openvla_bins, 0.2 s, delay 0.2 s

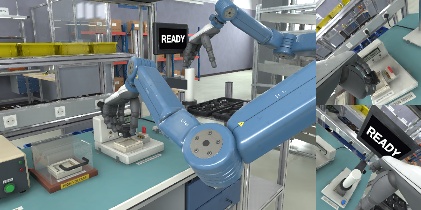R 203 -203 1291, 3 98 22, -76 -12 64, 136, tips 21 -15 175, 30 148 177, 6 149 178, -18 150 173, -40 147 146. L -126 94 1054, 1 97 23, 69 16 -70, 45, tips 22 -33 176, 29 -99 178, 5 -100 178, -17 -93 173, -39 -96 155. Camera 1340, -2 -98 -22

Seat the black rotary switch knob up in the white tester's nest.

128 128 128 128 128 128 255 128 128 128 128 128 128 128 128 128 128 128 128 128 128 128 130 134 128 128 128 128 56 127 128 128 128 128 128 128 128 128 128 128 128 128 128 128
